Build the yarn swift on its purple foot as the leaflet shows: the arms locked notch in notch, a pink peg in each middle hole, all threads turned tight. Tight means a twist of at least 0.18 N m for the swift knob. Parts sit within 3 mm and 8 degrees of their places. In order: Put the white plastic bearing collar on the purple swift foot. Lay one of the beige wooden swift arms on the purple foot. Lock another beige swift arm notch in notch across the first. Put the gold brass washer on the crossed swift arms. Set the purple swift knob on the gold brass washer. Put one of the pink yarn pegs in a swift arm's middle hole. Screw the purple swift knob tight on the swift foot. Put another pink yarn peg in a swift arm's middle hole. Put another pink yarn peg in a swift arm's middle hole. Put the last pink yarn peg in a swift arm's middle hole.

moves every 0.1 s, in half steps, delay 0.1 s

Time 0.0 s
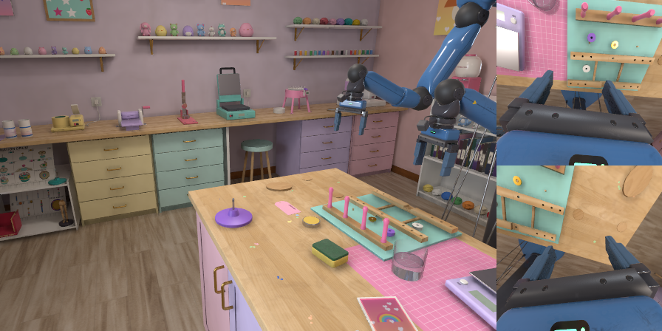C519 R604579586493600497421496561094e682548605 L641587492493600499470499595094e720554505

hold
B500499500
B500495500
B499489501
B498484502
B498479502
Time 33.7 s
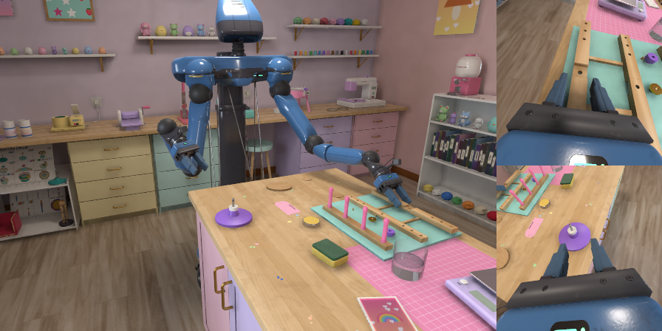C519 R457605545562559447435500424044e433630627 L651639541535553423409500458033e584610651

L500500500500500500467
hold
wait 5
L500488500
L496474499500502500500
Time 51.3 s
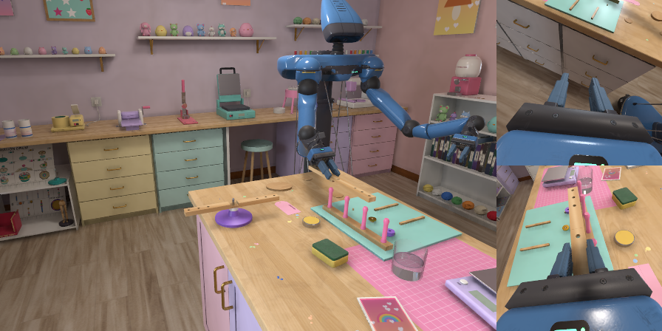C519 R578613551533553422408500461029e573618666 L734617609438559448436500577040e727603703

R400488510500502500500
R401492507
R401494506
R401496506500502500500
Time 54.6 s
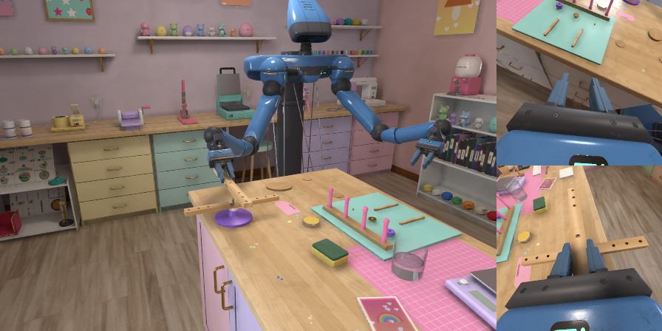C519 R483612536530553421406500465029e502610647 L683617588437559449437500578040e676603683

hold
hold
hold
hold
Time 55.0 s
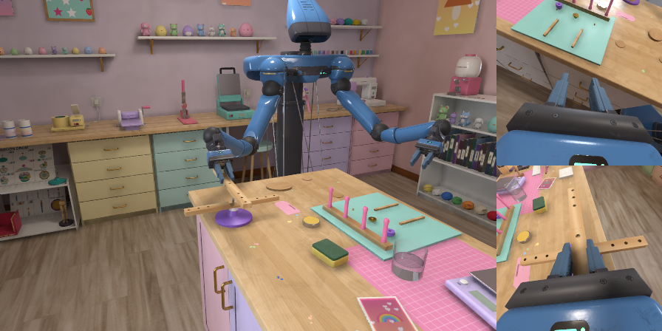C519 R483611536530553421406500465029e502610647 L682617588437559449437500578040e676603683

R502506499
R506516500
R509524501
R511526501
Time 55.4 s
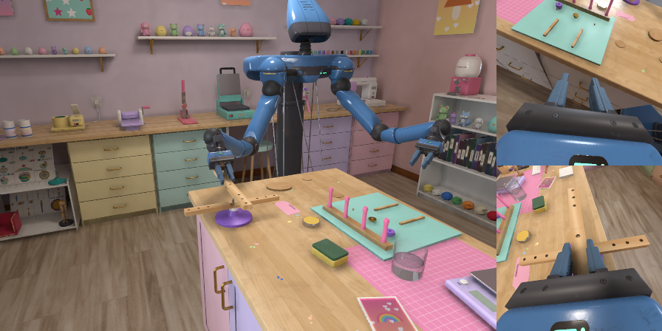C519 R483614536530553421406500465029e503612648 L682617588437559449437500578040e676603683

R508524499 L501498502
R506518500500498500500
hold
R500500500
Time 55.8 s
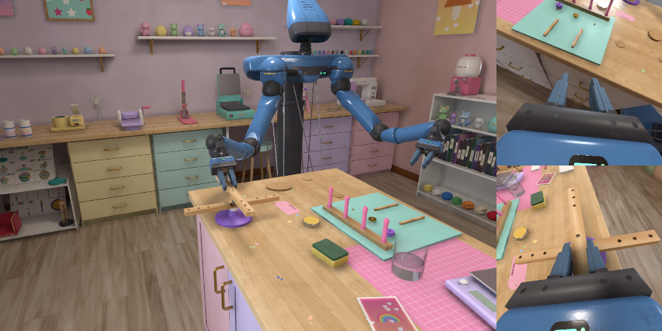C519 R485619535530553421407500464029e504613648 L682617588437559449437500578040e676603683

hold
hold
R501498502
R501500502497502499500
R501506502
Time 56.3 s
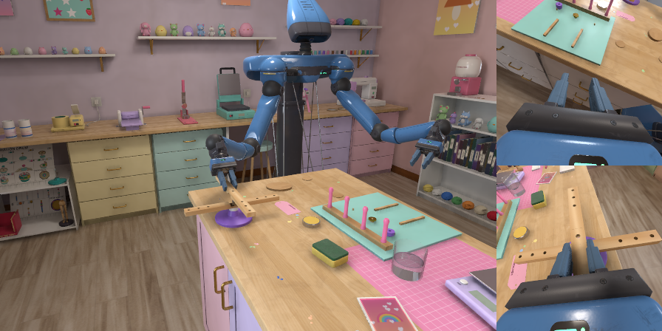C519 R485619535530553420407500464029e504613649 L682617588437559449437500578040e676603683

R501510502
R501514502
R501518502
R498520501
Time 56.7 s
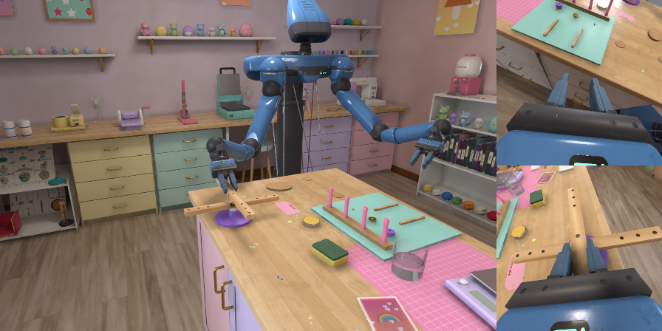C519 R485622536530552420406500465029e504614650 L682617588437559449437500578040e676603683

R498520501500500500500
R501520502
R501520502
R500514500
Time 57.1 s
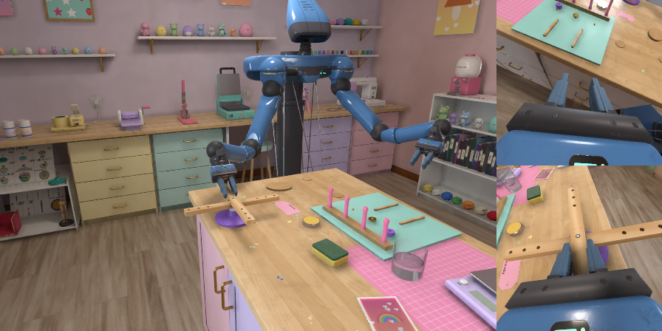C519 R485628536530552420407500464029e505615651 L682617588437559449437500578040e676603683

R500508500
R500504500
hold
hold
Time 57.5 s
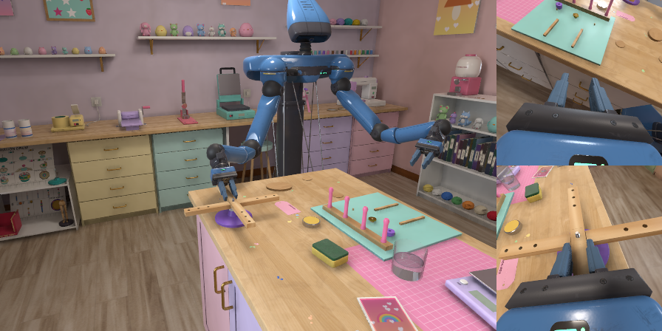C519 R485629535530552420407500465029e505615651 L682617588437559449437500578040e676603683

hold
R501502502
R501506502
R500506500
R500504500500500500513
R500502500
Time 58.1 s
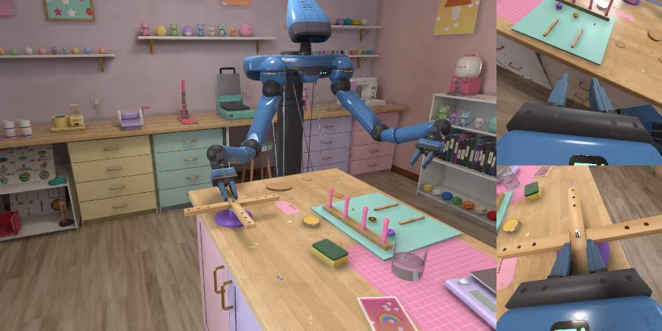C519 R485630535530552420407500464029e505616651 L682617588437559449437500578040e676603683

hold
hold
hold
hold
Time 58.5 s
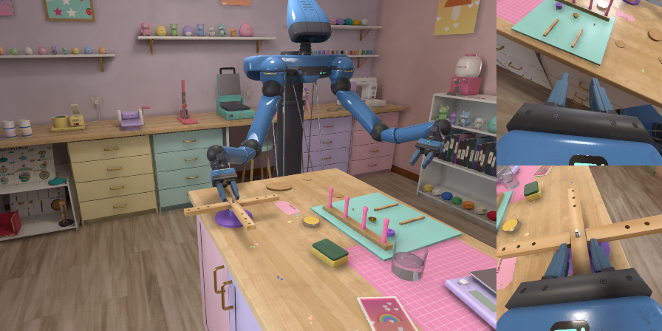C519 R485631535530552420407500465042e505616651 L682617588437559449437500578040e676603683

R501496502
R504482501
R510464499
R525444498
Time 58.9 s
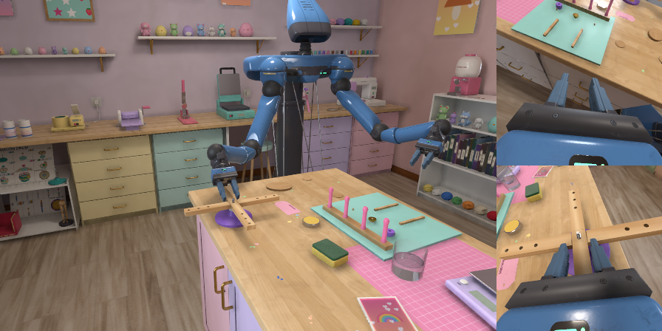C519 R486627535530552420406500465042e505615651 L682617588437559449437500578040e676603683

R541430497
R564424496500498500500
R582428494
R599438493500496500500
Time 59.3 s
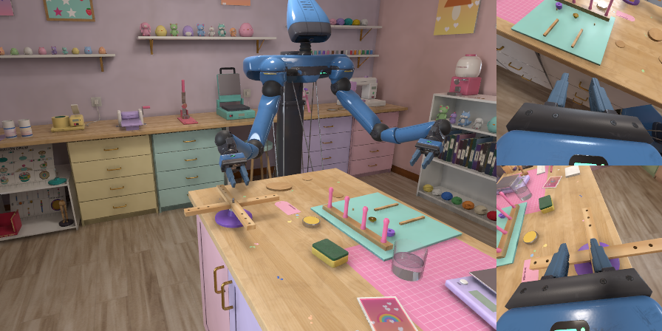C519 R497613534531552420407500464042e508615648 L682617588437559449437500578040e676603683

R609450491500494500500
R614462489500494500500
R619470490500496500500
R621478489500496500500
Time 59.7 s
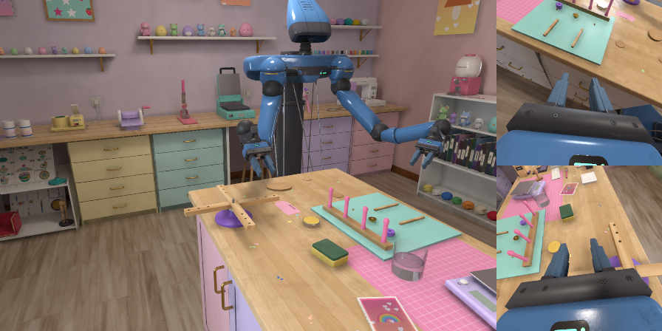C519 R525602531533553422408500461042e521614643 L682617588437559449437500578040e676603683

R621486489500494500500
R623492489500494500500
R623498489500494500500
R621504489500494500500
